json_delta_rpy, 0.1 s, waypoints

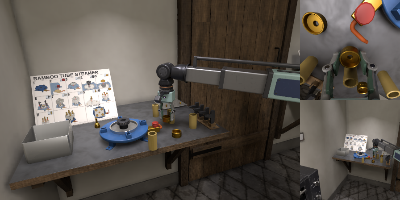R 551 -505 56, 0 0 -100, 71 -71 0, 43. Base. Camera 891 293 430, -29 -90 -31, -95 32 -5

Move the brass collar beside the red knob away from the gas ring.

{"arm": {"position": {"x": -11.2, "y": 17.4, "z": -15.6}, "rotation": {"roll": -0.3, "pitch": 0.0, "yaw": 0.0}, "grip": 0.35}, "base": {"forward": -0.2, "left": 0.0, "turn_left": 0.0}}
